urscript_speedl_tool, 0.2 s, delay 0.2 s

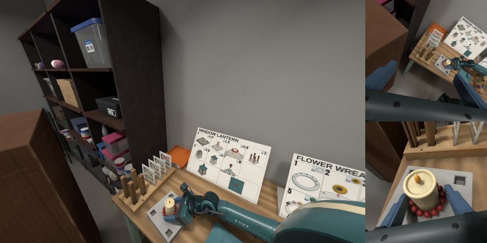R -55 585 355, -76 60 25, 31 0 95, 70. L -470 152 168, 38 64 67, 92 -22 -32, 110. Base. Head -26 23. Camera 629, 0 39 92, 100 0 0

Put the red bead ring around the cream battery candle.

speedl(in_tool([0.000, 0.000, 0.000, 0.00, 0.00, 0.00]), a=5) # right
rq_move(107) # right
speedl(in_tool([0.000, 0.000, 0.000, 0.00, 0.00, 0.00]), a=5) # left
rq_move(0) # left
set_base([0.000, 0.000, 0.00])
set_head([0.00, 0.00])
